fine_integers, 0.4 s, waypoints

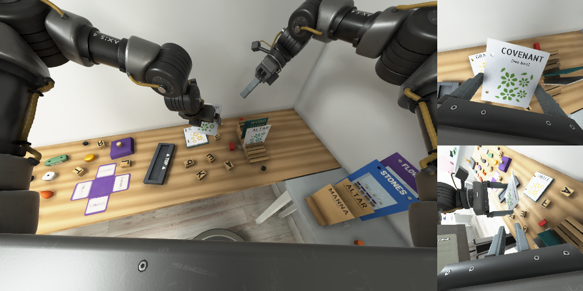R 589 -77 1098, -34 65 -68, 79 -20 -58, 20. L 553 68 999, 50 -17 -85, -22 -97 6, 107. Base. Camera 125 2 1402, 60 2 -80, 3 -100 0
58868,-7749,109761,-19578,-12479,-891,1980,55287,6793,99869,28934,-3048,8150,10710,0,0,0

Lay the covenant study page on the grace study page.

57687,-14059,105413,-18127,-17950,-3018,1980,60118,11395,94195,30731,2167,3081,10200,-14,0,0
